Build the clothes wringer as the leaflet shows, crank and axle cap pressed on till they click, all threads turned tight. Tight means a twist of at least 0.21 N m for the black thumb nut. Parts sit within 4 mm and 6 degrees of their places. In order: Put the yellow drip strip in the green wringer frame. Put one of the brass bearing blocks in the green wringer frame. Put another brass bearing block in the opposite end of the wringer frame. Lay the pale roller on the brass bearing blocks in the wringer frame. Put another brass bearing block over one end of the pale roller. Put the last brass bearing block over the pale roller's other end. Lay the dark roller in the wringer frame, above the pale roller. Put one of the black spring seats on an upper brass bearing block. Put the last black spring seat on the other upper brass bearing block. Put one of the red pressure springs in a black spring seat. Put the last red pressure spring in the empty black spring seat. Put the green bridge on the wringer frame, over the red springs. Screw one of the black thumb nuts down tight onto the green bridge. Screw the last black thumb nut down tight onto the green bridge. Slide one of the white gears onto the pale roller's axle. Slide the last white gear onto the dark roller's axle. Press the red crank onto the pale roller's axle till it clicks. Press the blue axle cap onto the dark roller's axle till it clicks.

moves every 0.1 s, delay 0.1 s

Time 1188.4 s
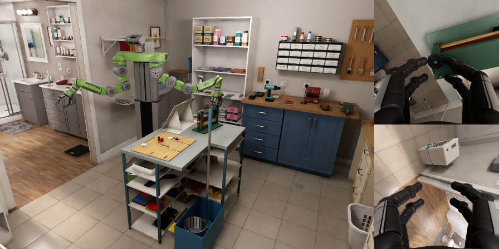C521 R216661789444570456445429456053t519466646i518535646m482535646r482466646e306646861 L575675841500600500416500446033t519524647i518476647m482475646r482524647e502635848

Lt500494500i500505500m500504500r500495500
hold
Li500505500m500504500r500495500
Li500500499m500504500r500497500
Lt500494498i500510497m500507498r500492498
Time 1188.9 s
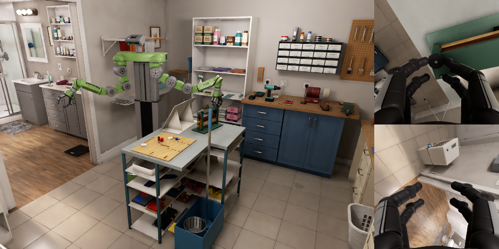C521 R216661789444570456445429456053t519466646i518535646m482535646r482466646e306646861 L575675841500600500416500446025t519519647i518478647m482480646r482519647e502635848

Lt500488495i500518493m500515494r500485494
Lt500484493i500525490m500520491r500479490
Lt500486494i500523491m500514494r500486493
L501498501500513500500t500486495i500521493m500506499r500494498
L504498502500536500500t500488496i500518494m500502500r500498500
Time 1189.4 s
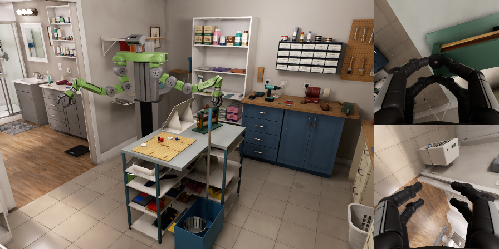C521 R216661789444570456445429456053t519466646i518535646m482535646r482466646e306646861 L575675841500600500415500447022t519517646i518480646m482493641r482505641e502635848

L507498503500554500500t500490497i500516495m500500501r500500501
L508499501499561500500t500492497i500513496m500497501r500503501
L508499499499561500500t500494498i500510497m500495502r500505502
L508499497500561499500t500495498i500508498m500493502r500506502
L507499495500561499500t500496498i500507498m500493502r500506502
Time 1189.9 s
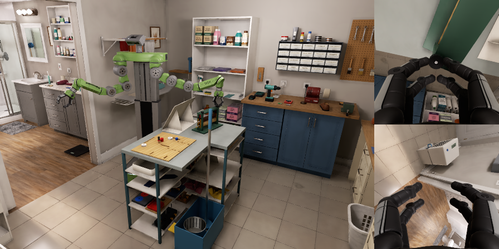C521 R216661789444570456445429456053t519466646i518535646m482535646r482466646e306646861 L580675841500600500413500550023t519518647i518479647m482489644r482510644e505628848

L505499493500561500500t500496499i500505499r500505502
L504499492500561500500t500494499i500507499m500499501r500501501
L502499491500561500500t500490497i500512496m500505498r500495498
L500499491499561499500t500485495i500517494m500511496r500488495
L499499491499561499500t499488496i500512496m500506498r500493497e499502495
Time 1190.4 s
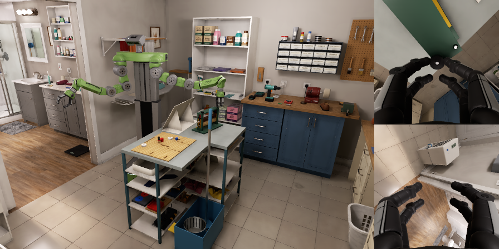C521 R216661789444570456445429456053t519466646i518535646m482535646r482466646e306646861 L582675837500600500504500600022t519519647i518481646m482489643r482509643e506623846

L497499491500561500500t499491497i500508498m500499501r500501501e498504495
L495499491500561500500t499493497i500506498m500495502r500506502e498505495
L493499492500561500500t500494498i500504499m500494502r500507503
L491499494500561500500t500494498i500503499m500494502r500506502
L490499496500561500500t500495498i500503499
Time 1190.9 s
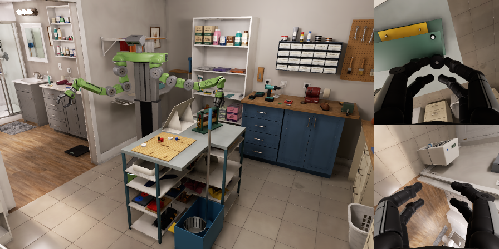C521 R216661789444570456445429456053t519466646i518535646m482535646r482466646e306647860 L580675834500600500585500552023t519520647i518480647m482487644r482512645e505625844

L489499497499561500500t499495499i500503499m500496501r500503501
L489499499499561500500t499496499
L489499501500561500500t499494498i500506498m500501499r500499499
L489500504500561500500t500493498r500498499
L491500507500561500500t500494498
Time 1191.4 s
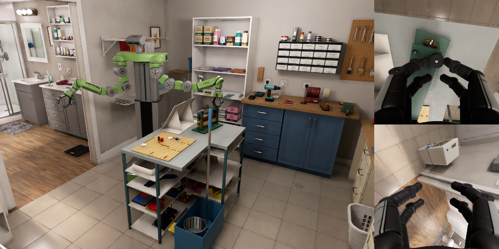C521 R216661789444570456445429456053t519466646i518535646m482535646r482466646e306647860 L575675834500600500580500439023t519519647i518480647m482484645r482514645e500628845

L493499508500561500500t500492497i500509497m500504499r500496499
L495499509500561500500i500510497m500504499
L497499510500561500500
L499499510500561500500i501509497m500501500r500499500
Re500501500 L500499508500548500500t500497499i500505499r500501500e499486504
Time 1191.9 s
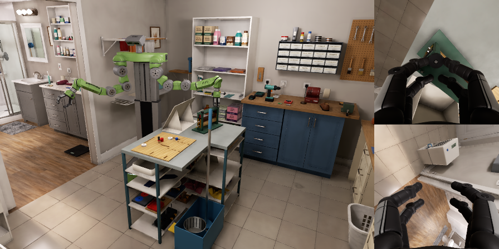C521 R216661789444570456445429456053t519466646i518535646m482535646r482466646e306647860 L573675838500600500484500401023t519518647i518479647m482488644r482511644e498625847

L500499504500525500500t500501500i500501500m500499500r500501500
Li500499500m500498500r500502500
L499500501t500502500i500499500m500497500r500502500
Lt500502500i500498500m500496501r500503501
Lt500503500i500498500r500504501
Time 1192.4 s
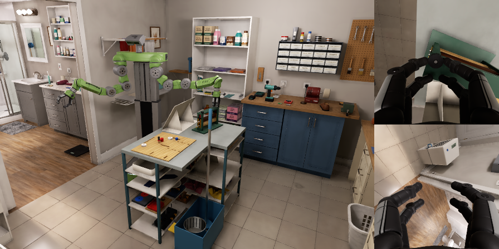C521 R216661789444570456445429456053t519466646i518535646m482535646r482466646e306647860 L573675839500600500462500407027t519520647i518477647m482485644r482513644e497623847

Lt500504500i500496499m500494501r500509501
Li500498499m500494501r500509501
Li500500499m500494501r500507501
Li500501500m500496501r500504501
Lm500497501r500503501
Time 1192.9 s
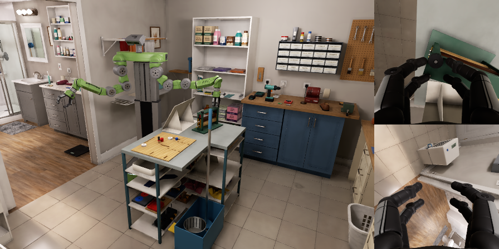C521 R216661789444570456445429456053t519466646i518535646m482535646r482466646e306647860 L573675839500600500463500407033t519524647i518475646m482478646r482522646e497623847

hold
hold
L498499497500477500500
L498498493500452500500
L499499491500440500500
L501499492500439500500
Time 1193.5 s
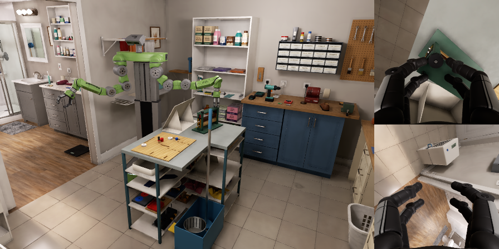C521 R216661789444570456445429456053t519466646i518535646m482535646r482466646e306647860 L573675836500600500515500401033t519524647i518475647m482476646r482524647e498625846

L503499493500439500500
L505498494500439500500
L506499495500439500500
L507499497500439500500
L508499498500439499500
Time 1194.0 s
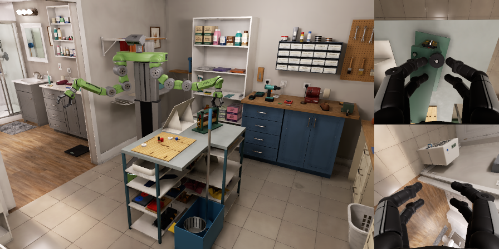C521 R216661789444570456445429456053t519466646i518535646m482535646r482466646e306647860 L576675833499600500591500458033t519524647i518475647m482476646r482524647e501627844

L508499500500439499500
L508499502500439500500
L507499505500439500500
L507499507500439500500
L505499508500439500500
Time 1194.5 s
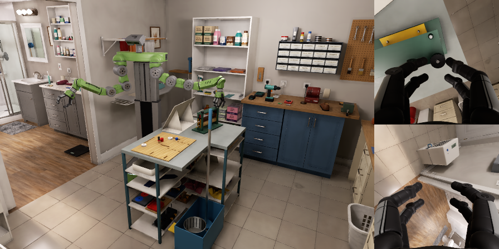C521 R216661789444570456445429456053t519466646i518535646m482535646r482466646e306647860 L580676834499600500573500569033t519524647i518475647m482476646r482524647e505624844

L504498509500439499500
L502499510500439499500
L500499510500439500500
L498499510500439500500
L496499510500439500500
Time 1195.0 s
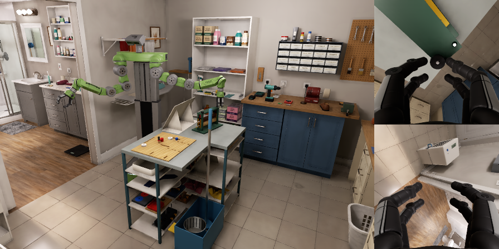C521 R216661789444570456445429456053t519466646i518535646m482535646r482466646e306647860 L582675838500600500483500599033t519524647i518475647m482476646r482524647e506624846

L494499509500439500500
L492499507500439500500
L492499506500439500500
L491500504500439500500
L490499503500439500500
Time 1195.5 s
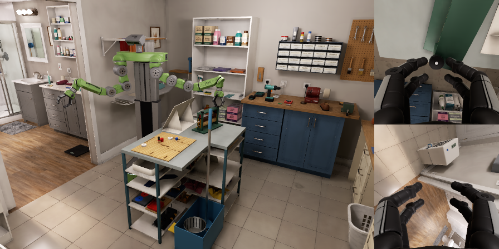C521 R216661789444570456445429456053t519466646i518535646m482535646r482466646e306647860 L578675841500600500402500520033t519524647i518475647m482476646r482524647e504630848

L489499500500439500500
L491499499500443500500
L494500498500463500500
L497500500500485500500
hold
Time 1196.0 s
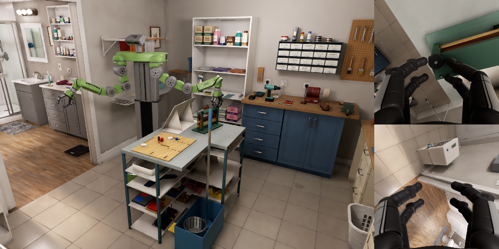C521 R216661789444570456445429456053t519466646i518535646m482535646r482466646e306647860 L575675841500600500415500447033t519524647i518475647m482476646r482524647e502635848

hold
Lt500497500i500503500m500502500r500497500
Lt500495500i500505500m500505500r500495500
Lt500495500
Lt500499500i500502500m500502500r500499500
Lt500496498i500507498m500505498r500494498
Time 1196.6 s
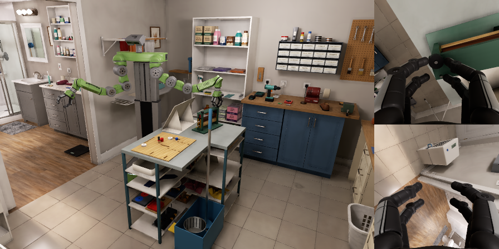C521 R216661789444570456445429456053t519466646i518535646m482535646r482466646e306647860 L575675841500600500416500446026t519520647i518478647m482479646r482521647e502635848

Lt500490496i500516495m500513495r500486495
Lt500485494i500523490m500521491r500479491
Lm500516493
L499498501500504500500t500484494i500524490m500511496r500489496
L502498501500524500500i500523491
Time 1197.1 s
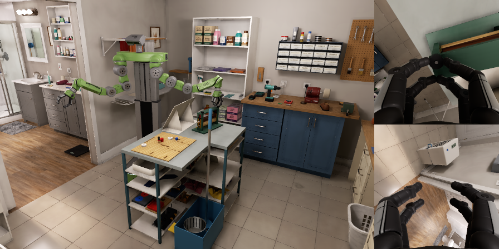C521 R216661789444570456445429456053t519466646i518535646m482535646r482466646e306647860 L575676841500600500415500447022t519518646i518480646m482494641r482506641e502635848

L505498502500547500500m500508497r500492497
L507498502499559500500t499487495i500521493m500505498r500495498
L508499500499561500500t499490496i500517494m500502499r500498499
L508499497500561500500t500493498i500513496m500498501r500502501
L507499496500561499500t500494498i500510497m500495502r500505502
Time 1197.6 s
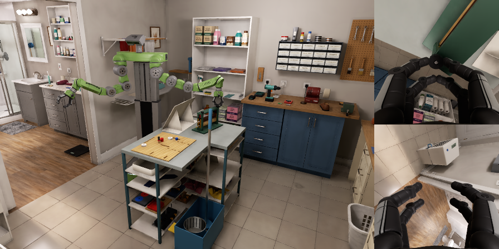C521 R216661789444570456445429456053t519466646i518535646m482535646r482466646e306647860 L578676842499600500402500520022t518518646i518480646m482494642r482506642e504630848

L506499494500561499500t500495498i500508497m500495502r500506502
L505499493500561500500t500496499i500506498m500494502r500506502e504491496
Re501497501 L503499491500561500500e504494495
L501499491500561500500t500491497i500510497m500502499r500498499
L499499491499561500500t500486495i500516495m500510496r500490496
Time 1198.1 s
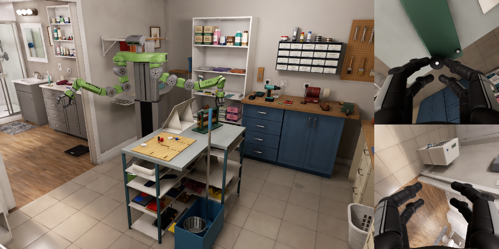C521 R216661789444570456445429456053t519466646i518535646m482535646r482466646e306646861 L582675838500600500482500598023t519520647i518481646m482487644r482513645e506625846

L498499491499561500500t500483493i500518493m500513494r500487494
L496499492500561500500i500517494m500509496r500491496
L494499492500561500500t500487495i500514495m500502499r500498499
L492499493500561500500t499489497i500511497m500499501r500500501
L491499494500562500500t499490497i500510497m500498501r500502501
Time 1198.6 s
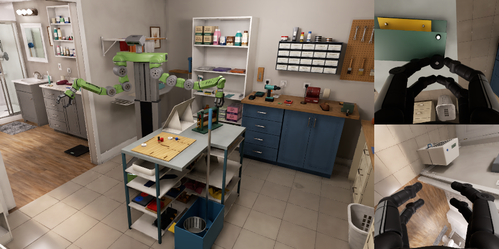C521 R216661789444570456445429456053t519466646i518535646m482535646r482466646e306646861 L580676834499600500579500561022t519519646i518481646m482493642r482506642e505625844

L490499496500562500500t499491497i500509497m500498501r500502501
L489499498499561500500t499493498i500507498m500496502r500504502
L489500500499561500500t500494498i500505498m500495502r500505502
L489500502500561500500t500495498i500504499m500494502r500506502
L490500504500561500500t500496499i500503499m500495502r500505502
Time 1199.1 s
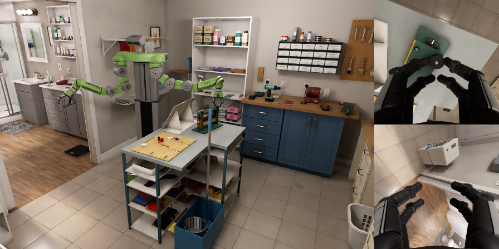C521 R216661789444570456445429456053t519466646i518535646m482535646r482466646e306646861 L576675834500600500595500468023t519519647i518480647m482489644r482510644e501628844

L491500506500561500500m500496501r500504501
L493499507500561501500t499493498i500508498m500502499r500498499
L494499509500561501500i500510497m500504498r500496498
L498500510500561500500
L500500510500557500500t500496499i500508498m500501500r500499500
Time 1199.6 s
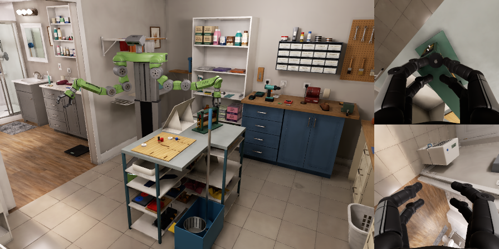C521 R216661789444570456445429456053t519466646i518535646m482535646r482466646e306646861 L573675837500600500505500400023t519518647i518479647m482488644r482512644e498625847

L500499506500537500500t500499500i500502500m500499501r500501501
L499499503500515500500t500501500i500499500m500497501r500503501
L499500501t500501500i500499500m500497501r500503501
Lt500502499i500498499m500496500r500504500
Lt500503500i500498500m500496500r500504500
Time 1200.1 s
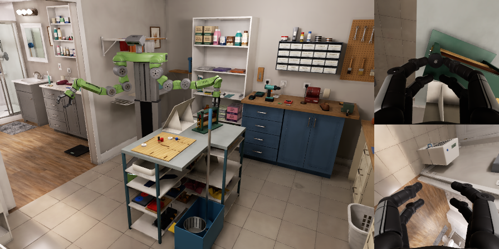C521 R216661789444570456445429456053t519466646i518535646m482535646r482466646e306646861 L573676839500600500462500408026t519519647i518477647m482486645r482513645e497623847

Lt500505500i500495500m500494500r500507500
Li500497500m500494501r500507501
Li500499500m500494502r500506502
Li500502500
Lm500497501r500503501
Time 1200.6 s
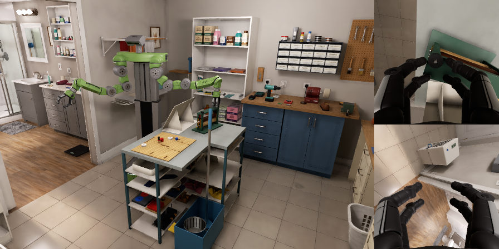C521 R216661789444570456445429456053t519466646i518535646m482535646r482466646e306646861 L573676839500600500462500408035t519524647i518474647m482478646r482522646e497623847

hold
hold
L499499497499476500500
L498499494499451500500
L499499492500440500500
L501499492500439500500
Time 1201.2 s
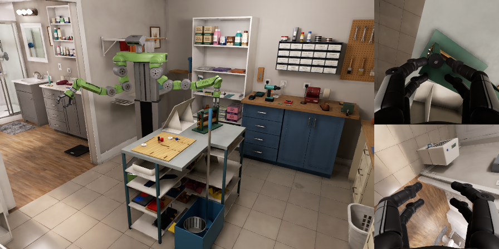C521 R216661789444570456445429456053t519466646i518535646m482535646r482466646e306646861 L573676837500600500494500400033t519524647i518475647m482476647r482524647e498625847

L503499492500439500500
L504499493500439500500
L506499495500439500500
L507499497500439500500
L508499499500439500500
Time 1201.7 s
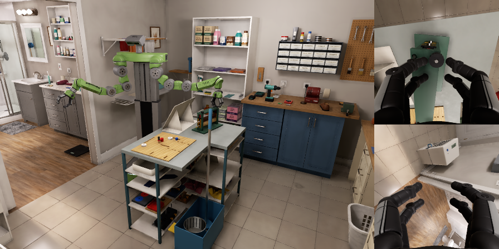C521 R216661789444570456445429456053t519466646i518535646m482535646r482466646e306646861 L576676833500600500591500458033t519524647i518475647m482476647r482525647e501627844

L508499500500439500500
L508499502500439500500
L508499504500439500500
L507499507500439499500
L505499508500439499500
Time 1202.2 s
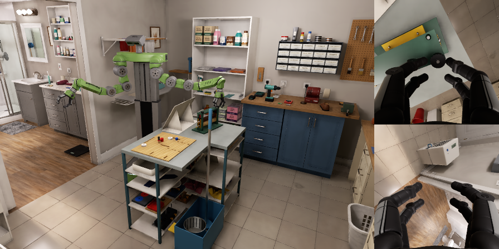C521 R216661789444570456445429456053t519466646i518535646m482535646r482466646e306646861 L580676833499600500580501560033t519524647i518475647m482476647r482525647e505625844

L503499509500438500500
L502498510500439500500
L500498511500439500500
L498499510500439500500
L496499509500439500500
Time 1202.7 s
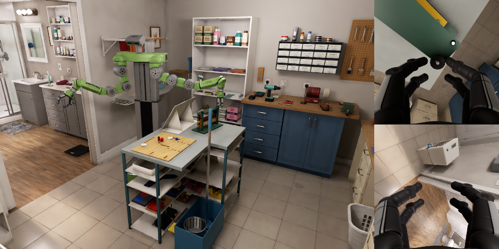C521 R216661789444570456445429456053t519466646i518535646m482535646r482466646e306646861 L582676838500600500483500599033t519524647i518475647m482476647r482525647e506625847

L494500509500439500500
L493500508500439500500
L492499506500439500500
L491499504500439500500
L490499502500439500500
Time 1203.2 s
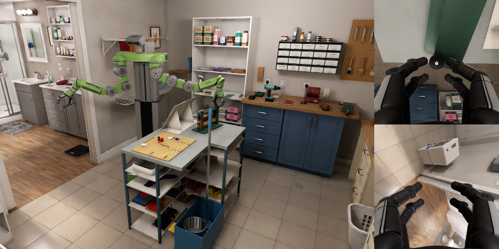C521 R216661789444570456445429456053t519466646i518535646m482535646r482466646e306646861 L579676841500600500405500530033t519524647i518475647m482476647r482525647e504631848

L489499500500439500500
L490499499500443500500
L494499499500463501500
hold
hold
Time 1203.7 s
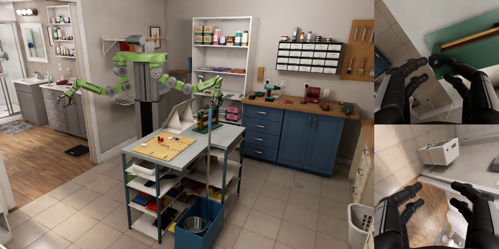C521 R216661789444570456445429456053t519466646i518535646m482535646r482466646e306646861 L575676841500600500415500448033t519524647i518475647m482476647r482525647e502636848

L499500501
Lt500497500i500503500m500503500r500497500
Lt500495500i500506500m500505500r500495500
Lt500495500m500505500r500495500
Lt500499499i500503499m500502499r500498499
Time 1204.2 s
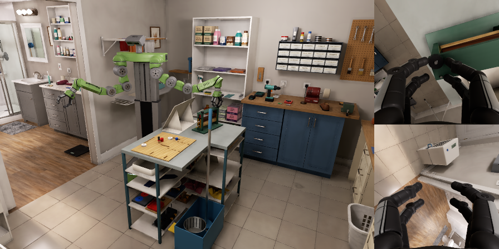C521 R216661789444570456445429456053t519466646i518535646m482535646r482466646e306646861 L575676841499600500415499447026t519520647i518478647m482480647r482521647e502635848

Lt500495498i500509496m500507497r500492497
Lt500490496i500518493m500515494r500484494
L499499501500504499500t500486495i500523491m500520492r500480492
L502499502500524499500t500487495m500515494r500486494
L505499503500546500500t500484494i500524490m500510496r500490496
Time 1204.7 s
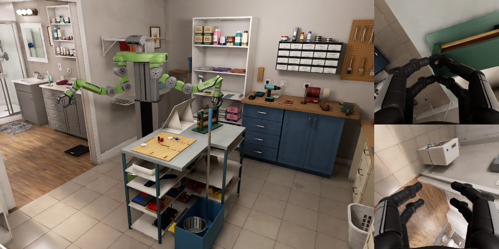C521 R216661789444570456445429456053t519466646i518535646m482535646r482466646e306646861 L576676841500600500409500458022t519518646i518480646m482494641r482506641e502635848

L507498502500558500500i500524491m500508497r500492497
L508498500499561500500t500486494i500523491
L508499498499562500500t500487495i500521492m500506498r500494498
L507499496500561499500t500489496i500519493m500503499r500497499
L506498494500561499500t500490497i500516495m500501500r500499500
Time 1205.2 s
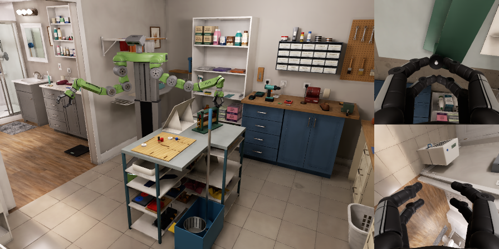C521 R216661789444570456445429456053t519466646i518535646m482535646r482466646e306646861 L580676841499600500419500559022t519518646i518480646m482494642r482506642e505628848

L505498492500561499500t499492497i500514495m500499500r500501500
L503499491500561500500t499493498i500512497m500497501r500502501
L501499491500561500500t500494498i500508498m500495502r500505502
L499499490499561500500t500494498i500507498
L497499490499561499500t500494498i500506498m500496501r500504501
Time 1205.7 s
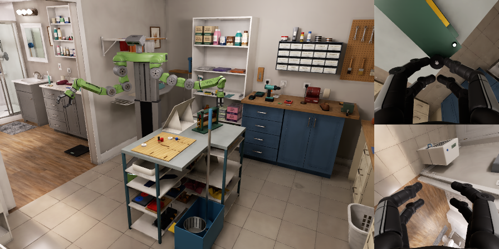C521 R216661789444570456445429456053t519466646i518535646m482535646r482466646e306646861 L582676837499600500504500600023t518519647i518481647m482490643r482510644e506623846

L495499491499561499500m500498501e496506496
L493499492500561500500t500491497i500509497m500502499r500498499e495507496
L492499494500561500500t500487495i500514495m500508497r500493497e495508497
L490500495500561500500t500485495i500517494m500510496r500490496
L489499497500561500500t500486495m500507497r500493497
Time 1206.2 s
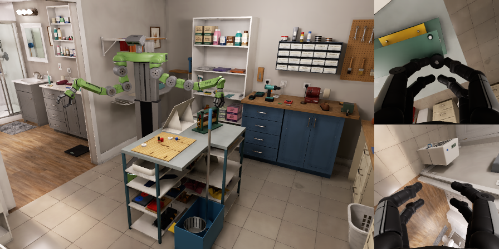C521 R216661789444570456445429456053t519466646i518535646m482535646r482466646e306646861 L579676833500600500594500533022t519519646i518481647m482493642r482507642e504627844

L489499499500561500500t500488496i500515495m500502499r500498499
L489499501499561500500t500491497i500511496m500498501r500501501
L489499503500561500500t499493498i500508498m500496502r500504502
L490500505500561500500t499495498i500506498m500494502r500506502
L492500507500561500500t499496498i500505498m500494502r500506502
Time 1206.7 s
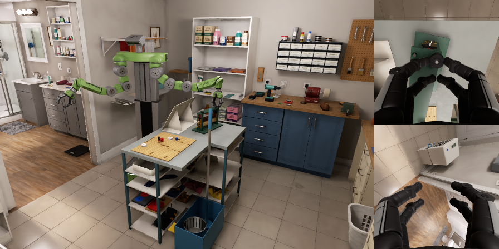C521 R216661789444570456445429456053t519466646i518535646m482535646r482466646e306646861 L575676834500600500573500431023t519519647i518480647m482490644r482510644e500629845

L494499508500561500500t500496499i500504499m500494502r500506502
L495499509500561500500t500495499i500507498m500498501r500502501
L497499510500562500500t500491498i500514496m500506498r500494498
L499500509500558500500t500492497i500514496m500508497r500492497
L500500506500537500500t500498499i500505499m500501499r500499499
